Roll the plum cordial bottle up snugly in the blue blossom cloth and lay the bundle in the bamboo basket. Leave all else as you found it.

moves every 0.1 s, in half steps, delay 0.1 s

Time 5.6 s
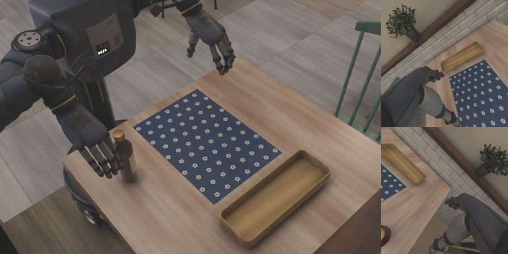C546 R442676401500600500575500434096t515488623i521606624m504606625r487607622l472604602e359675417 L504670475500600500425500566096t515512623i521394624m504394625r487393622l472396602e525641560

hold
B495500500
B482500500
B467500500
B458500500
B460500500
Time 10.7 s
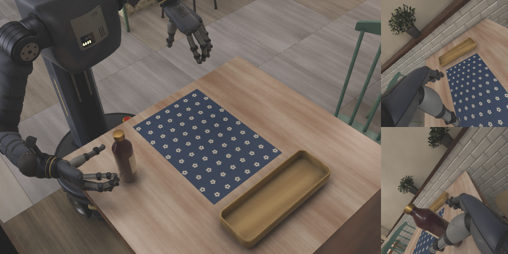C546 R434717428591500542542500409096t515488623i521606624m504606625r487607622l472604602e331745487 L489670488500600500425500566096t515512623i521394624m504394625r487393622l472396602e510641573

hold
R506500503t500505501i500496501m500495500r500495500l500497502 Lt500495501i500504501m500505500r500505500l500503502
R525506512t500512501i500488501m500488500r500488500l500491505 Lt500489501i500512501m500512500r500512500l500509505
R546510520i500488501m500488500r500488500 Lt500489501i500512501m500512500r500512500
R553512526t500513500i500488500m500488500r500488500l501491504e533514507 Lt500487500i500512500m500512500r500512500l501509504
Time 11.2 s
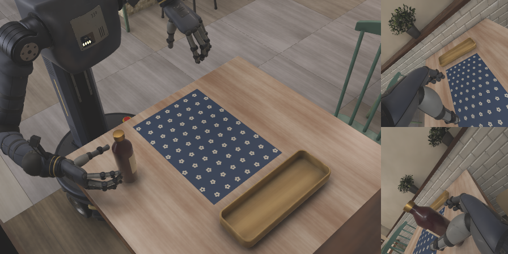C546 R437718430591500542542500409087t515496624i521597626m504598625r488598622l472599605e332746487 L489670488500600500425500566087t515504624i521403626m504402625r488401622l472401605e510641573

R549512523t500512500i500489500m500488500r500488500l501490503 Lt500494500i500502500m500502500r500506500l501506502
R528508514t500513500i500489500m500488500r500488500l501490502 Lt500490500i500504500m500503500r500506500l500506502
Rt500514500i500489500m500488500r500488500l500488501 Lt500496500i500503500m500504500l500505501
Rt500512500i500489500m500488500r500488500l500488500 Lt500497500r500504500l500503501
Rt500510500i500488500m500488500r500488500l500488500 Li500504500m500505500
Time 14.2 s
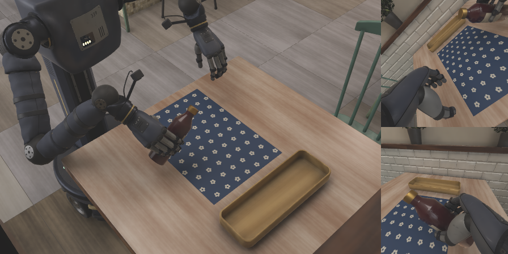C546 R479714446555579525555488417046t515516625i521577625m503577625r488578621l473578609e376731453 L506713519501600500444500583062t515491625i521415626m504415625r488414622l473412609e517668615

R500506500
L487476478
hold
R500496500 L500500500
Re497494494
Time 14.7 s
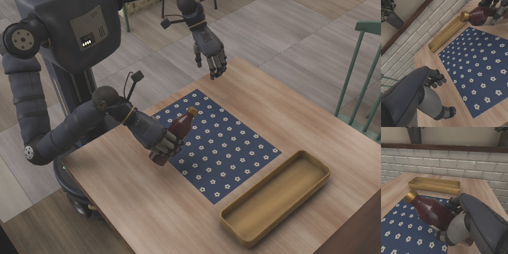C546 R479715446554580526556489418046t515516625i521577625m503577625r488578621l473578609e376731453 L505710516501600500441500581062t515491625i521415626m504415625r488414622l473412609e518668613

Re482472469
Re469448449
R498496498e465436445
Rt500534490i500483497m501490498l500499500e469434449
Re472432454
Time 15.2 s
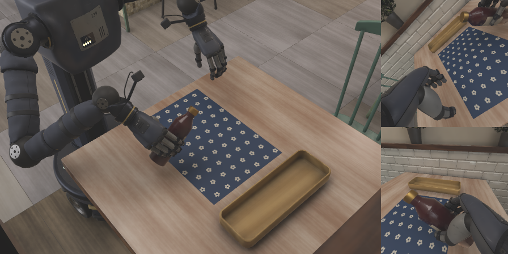C546 R480715446555580526555489418046t515516625i521577625m503577625r488578621l473578609e371722444 L505710516501600500441500581062t515491625i521415626m504415625r488414622l473412609e518668613

Re476430458
Re479430465
Re484432470
Re487432474
Re491436479
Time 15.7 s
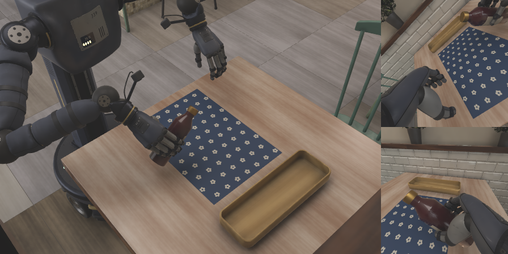C546 R480715446555580526555488418046t514516624i521577625m504577625r488579621l473578609e364704434 L505710516501600500441500581062t515491625i521415626m504415625r488414622l473412609e518668613

Re493434481
Re494432483
Re496436487
Re501442492
Rt502534490r500496500l500498500e501450494
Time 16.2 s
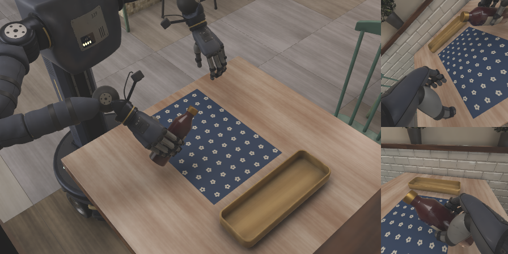C546 R479715446555580526555489418046t514516624i521577625m504577625r488579621l473578609e362686429 L505710516501600500441500581062t515491625i521415626m504415625r488414622l473412609e518668613

hold
hold
hold
R515500506493500509500
R532504515488498516500
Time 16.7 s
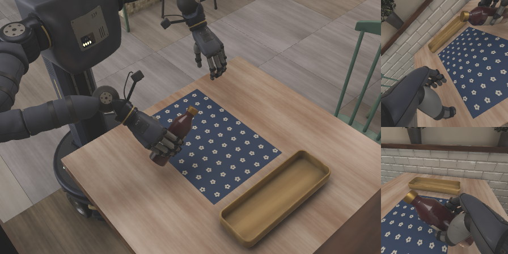C546 R480715446554580525555489417046t514516624i521577625m504578626r487579622l472578609e362680428 L505710516501600500441500581062t515491625i521415626m504415625r488414622l473412609e518668613

R548506521485496522500 L502500502
R554508522480498526500
R556508522478498525500
R556508522480496526500
R556508522480496528500 L498500500
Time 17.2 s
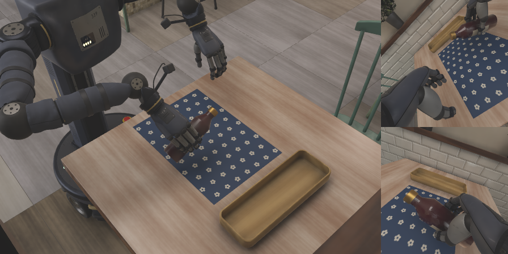C546 R493719451534593512560488421046t515516624i521577625m504578626r487579622l472578609e384676431 L505710516501600500441500581062t515491625i521415626m504415625r488414622l473412609e518668613

R555510524480498528500
R553516524478498525500
R548526521481496524500
R531538512485498518500
R513548506490498511500
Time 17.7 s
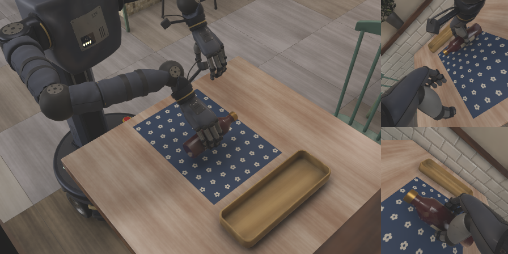C546 R506725456510599496565490425046t515516624i521577625m504578626r487579622l473578609e409672442 L505710516501600500441500581062t515491625i521415626m504415625r488414622l473412609e518668612

R502542500495500505500
R500526500498500502500
R500510502
hold
R498496502
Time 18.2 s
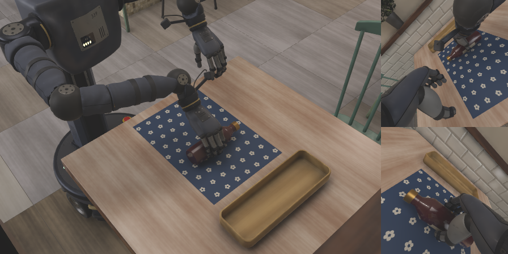C546 R507734456506599492566490426046t515516624i521577625m504578626r487579622l473578609e414676445 L505710516501600500441500581062t515491625i521415626m504415625r488414622l473412609e518668612

hold
hold
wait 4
R500498500t500518497i499491499m500495499r500497500l500499500
Rt501500500i500499500m500499500r500499500l500500499
Rt500499500i500501500m500501500r500502500l500502500
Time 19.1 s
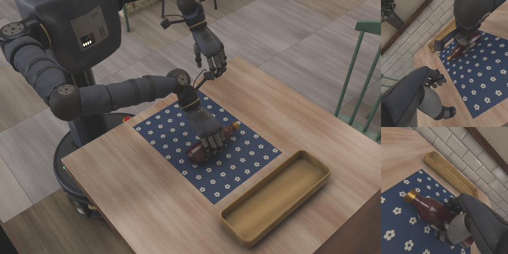C546 R507734456506599492566490426047t515516624i521577625m504578626r487579622l473578609e414676445 L505710516501600500441500581062t515491625i521415626m504415625r488414622l473412609e518668612

Rt500498500i500503500m500503500r500504500
Rt499498500i500504500m500504500r500505500l500504500
R498496502t499493500i500508500m500508500r500508500l500508500
Ri500507500r500505500l500506501
Rt500496500i500503500m500503500r500502500l500503501
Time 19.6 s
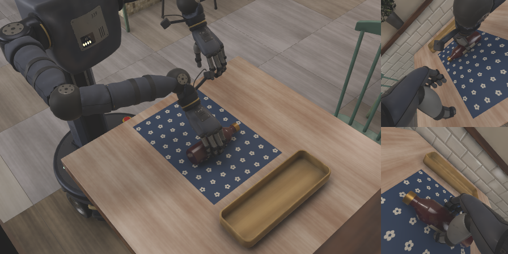C546 R507733456507599492566490426057t515511625i521582626m504582626r487584622l473583609e414676445 L505710516501600500441500581062t515491625i521415626m504415625r488414622l473412609e518668612

Rl500501500
Rt500501500
hold
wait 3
R500490500
R500472502
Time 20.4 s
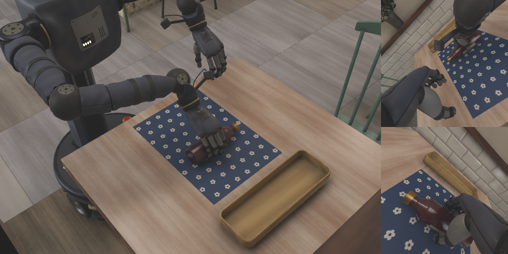C546 R507733456506599492566490426063t515508625i521586626m504586626r487586622l472588609e414676445 L505710516501600500441500581062t515491625i521415626m504415625r488414622l473412609e518668612

R494448503
R483426508
R460432515502500500500
R432462525504502503500
R413490530505502505500
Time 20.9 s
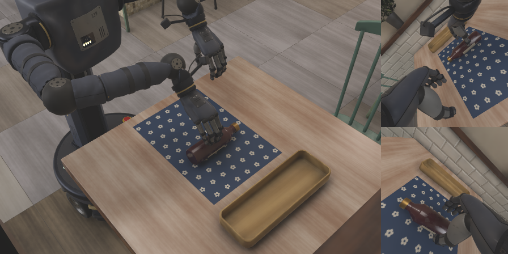C546 R502719458507599492566490425063t515508625i521586626m504586626r487586622l472588609e410668443 L505710516501600500441500581062t515491625i521415626m504415625r488414622l473412609e518668612

R407502531505502505500
R405508531503502505500 L498508498
R405510533503502505500 L495522495e501502492
R407512533505502507500 L489544492500496500500e504512486
R408518536505502507500 L484564488500494500500e507524481
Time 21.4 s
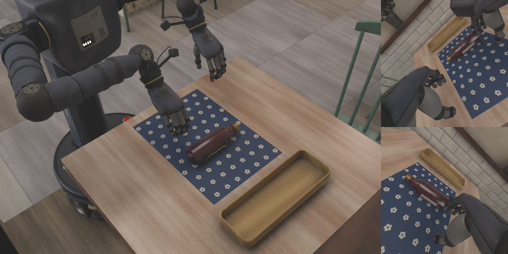C546 R477719467504600496565494424063t515508625i521586626m504586626r487586622l472588609e397667436 L504712516500600500441500581062t515491625i521415626m504415625r488414622l473412609e518668612

R420536537 L482578487500494500500e506532473
R438558538504500503500 L482580487498492500500
R459564531 L485570490498494500500
R479556519502500502500 L491552493
R491542509 L496534497
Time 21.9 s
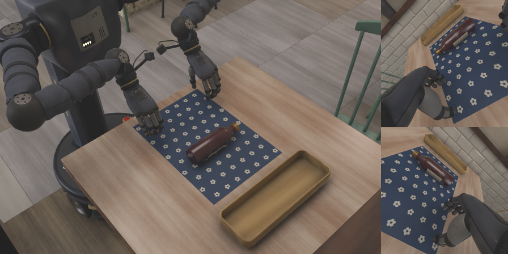C546 R459730476501600499564498423063t515508625i521586626m504586626r487586622l472588609e392672433 L500731512500600499437501577062t515491625i521415626m504415625r488414622l473412609e519677605

R495532503 L500524500
R500520502 L500518502
R500508500
Rt501502500i500499500m500499500r500494500l500495500
Rt501507500i500497500m500497499
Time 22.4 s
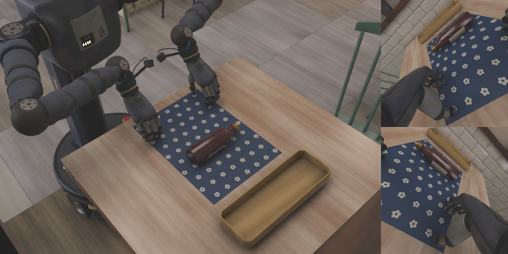C546 R457737477501600499564499423063t514508625i521586626m504586626r487586622l472588609e392676433 L499737512501600499437501577062t515491625i521415626m504414625r488414622l473412609e519680604

Rt501510500i500496500
R500506498i500496500m500496500r500498500l500498500 L500506500t500495500i500504500m500505500r500505500l500505500
R505504495t501509500i500496500m500497500r500497500l500497500 L503504496
R505502493t501508499i500496499m500496500r500496500l500496500 L505504495i500504500m500505500r500505500
R505502491t500504500i500495500m500495500r500495500l500495500 L507504495i500505500m500505500r500505500l500503500
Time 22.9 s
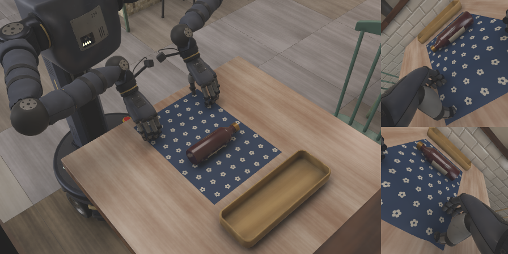C546 R457737477500600500564499423053t515514625i521581626m504582625r487580622l473581609e392676433 L499737512500600499437501577058t514490625i521417626m504417625r488417622l473416610e519680604

R505502493t500504500i500495500m500495500r500494499l500495500 L507504495498498498500t501495500i500505500m500505500r500505500l500504500
R505502493t500503500i500495500m500495500r500494499l500495500 L507504495i500505500m500505500r500505500l500504500
R505504493498500500500t500504500i500495500m500495500r500494500l500495500 L507504495i500505500m500505500r500505500l500504500
R505504493t500504500i500495500m500495500r500495500l500495500 L507504495t501495500i500505500m500505500r500505500l500504500
R505504495498500498500t500504500i500495500m500495500r500495500l500495500 L505504495i500506500m500505500r500505500l500504500
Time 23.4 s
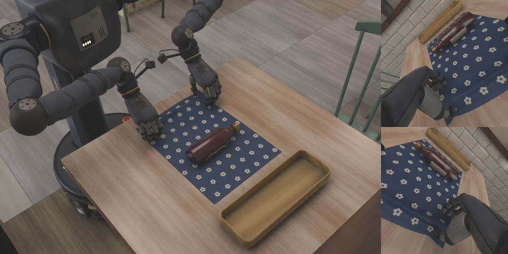C546 R459737476501600499564499423041t515518624i521573625m504574625r487571621l473574609e392676433 L500737510501600499436502577050t515489625i521424626m504425625r488425622l473422609e519680603

R505504495t500505500i500495500m500495500r500495500l500495500 L505504495t500494500i500506500m500505500r500505500l500504500
Rt500505500i500495500m500495500r500495500l500495500 Li500506500m500505500r500505500l500504500
R500504498t500506500i500495500m500495500r500495500l500495500 Lt500494500i500506500m500505500r500505500l500504500
Rt500506500i500495500m500495500r500495500l500495500 Lt501493500i500506500m500505500r500505500l500504500
R502500498500500500500t500506500i500495500m500495500r500495500l500495500 L502502498500500500500i500506500m500505500r500505500l500505500
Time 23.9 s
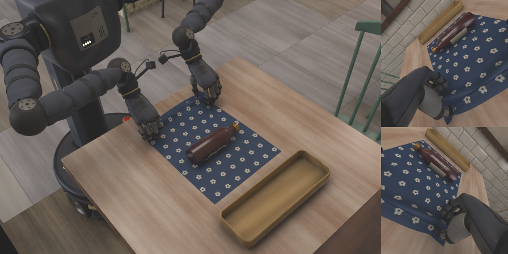C546 R459736475502600499564498423029t515522625i521566625m504566625r487563622l473566609e392676433 L501737510501600499436502577039t514487625i521433626m504433625r488432622l473428609e519680603

Rt500506500i500495500m500495500r500495500l500495500 Lt501493500i500507500m500505500r500505500l500505500
Rt500506500i500495500m500495500r500495500l500495500 L500502500t500493500i500507500m500505500r500505500l500505500
Rt500506500i500495500m500495500r500495500l500495500 Lt500493500i500508499m500505500r500505500l500505500
Rt500506500i500494500m500495500r500495500l500495500 Lt500493500i500508499m500505500r500505500l500506500
Rt500506500i500494500m500495500r500495500l500495500 Lt500493500i500509499m500505500r500505500l500506500
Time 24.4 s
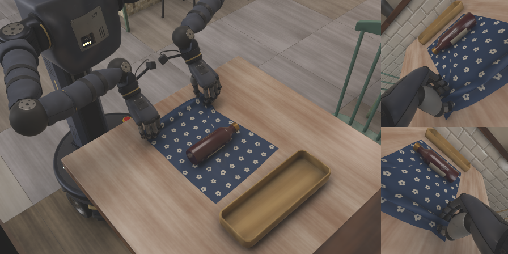C546 R460736475501600499564498423013t515531625i521558626m504559625r487556622l473558609e391676433 L501736509501600499436502577022t515478625i521440626m504440625r488440622l472435609e519680602

Rt500506500i500494500m500495500r500495500l500495500 Lt500493500m500505500r500505500l500506500
R500502500t500506499i500494499m500495500r500494500l500495500 L504504501t500492499i500506499m500505500r500505500l500506500
R503506496498500500500t500507500i500493499m500495500l500495500 L506506497498500498500t500492500i500505499m500505500r500505500l500506500
R505508493496500497500t500507500m500494500 L509508495t500492499i500504499m500505500r500505500l500506500
R505508491t500504499i500497499m500498499 L509508495498500498500t500492500m500505500r500505500l500506500
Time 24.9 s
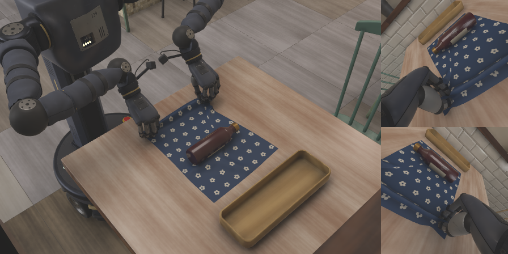C546 R460736475502600498564497423000t515537625i521551626m504552626r487548622l473551609e392676433 L501736509501600498436502577006t515471625i521451625m504448625r488448622l472445610e519680603

R507508491t501511497i499494498m500496499 L509510495498500498500t500491499m500504500
R507510491498500500500t501515495i499492497m500497498 L507510493t500492500
R505508491 L509510493498500498500t500490499
R505508491498500500500 L509510493t500489499
R507508491 L509510495t500488499
